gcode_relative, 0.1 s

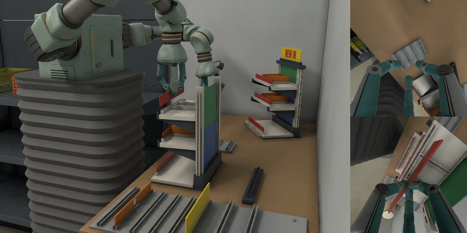R 376 -38 1046, 2 3 -100, 100 0 2, 0, tips 0 -10 146, 6 4 144, -4 4 145. L 404 319 959, 19 0 -98, 98 3 19, 36, tips 0 26 147, 23 -13 146, -23 -13 146. Base. Camera 784 -1091 1260, -34 90 -25, 93 36 0

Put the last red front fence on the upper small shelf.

T1 G91 G1 X-1.6 Y6.9 Z-1.9 A0.0 B0.0 C0.0 S20.4
T2 G91 G1 X0.1 Y0.4 Z-0.1 A0.0 B0.0 C0.0 S36.6
